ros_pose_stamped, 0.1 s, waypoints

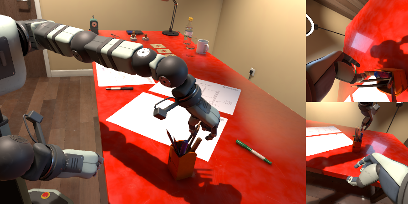R 536 -32 118, -38 52 -77, 84 54 -5, 19, tips 13 17 104, 12 61 105, 6 36 62, -8 34 56. L 741 178 158, -8 29 -95, -99 -16 4, 13, tips 13 -22 105, 12 -57 105, 5 -36 62, -8 -34 55. Camera 845 -316 525, -40 77 -50, 87 50 7
right_pose: {position: {x: 0.5364, y: -0.0318, z: 0.1179}, orientation: {x: -0.459, y: -0.820, z: -0.145, w: 0.310}}
right_gripper: {position: 0.0191}
right_thumb: {thumb_x: 0.0127, thumb_y: 0.0171, thumb_z: 0.1044}
right_index: {index_x: 0.0125, index_y: 0.0614, index_z: 0.1054}
right_middle: {middle_x: 0.0057, middle_y: 0.0362, middle_z: 0.0621}
right_ring: {ring_x: -0.0085, ring_y: 0.0336, ring_z: 0.0555}
left_pose: {position: {x: 0.7413, y: 0.1777, z: 0.1584}, orientation: {x: -0.751, y: 0.643, z: 0.127, w: 0.083}}
left_gripper: {position: 0.0127}
left_thumb: {thumb_x: 0.0126, thumb_y: -0.0216, thumb_z: 0.1049}
left_index: {index_x: 0.0125, index_y: -0.0575, index_z: 0.1055}
left_middle: {middle_x: 0.0054, middle_y: -0.0363, middle_z: 0.0621}
left_ring: {ring_x: -0.0082, ring_y: -0.0337, ring_z: 0.0553}

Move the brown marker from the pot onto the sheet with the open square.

right_pose: {position: {x: 0.5365, y: -0.0311, z: 0.1177}, orientation: {x: -0.459, y: -0.820, z: -0.145, w: 0.310}}
right_gripper: {position: 0.0195}
right_thumb: {thumb_x: 0.0130, thumb_y: 0.0178, thumb_z: 0.1044}
right_index: {index_x: 0.0124, index_y: 0.0613, index_z: 0.1054}
right_middle: {middle_x: 0.0056, middle_y: 0.0365, middle_z: 0.0616}
right_ring: {ring_x: -0.0085, ring_y: 0.0337, ring_z: 0.0548}
left_pose: {position: {x: 0.7357, y: 0.1863, z: 0.1430}, orientation: {x: -0.750, y: 0.644, z: 0.125, w: 0.082}}
left_gripper: {position: 0.0122}
left_thumb: {thumb_x: 0.0119, thumb_y: -0.0209, thumb_z: 0.1048}
left_index: {index_x: 0.0123, index_y: -0.0570, index_z: 0.1054}
left_middle: {middle_x: 0.0053, middle_y: -0.0363, middle_z: 0.0619}
left_ring: {ring_x: -0.0082, ring_y: -0.0342, ring_z: 0.0555}
